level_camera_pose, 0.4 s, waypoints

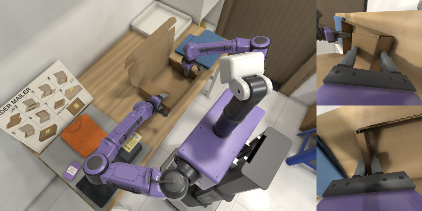R 173 1073 787, 0 100 2, -64 2 -77, 17. L 14 1021 553, 48 65 59, -40 76 -51, 68. Base. Camera 1867, -1 89 46, 100 1 0
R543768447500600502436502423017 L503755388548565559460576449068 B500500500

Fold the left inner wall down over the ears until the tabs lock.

R543770446500600500435500424000 L504759390530587538446549432064
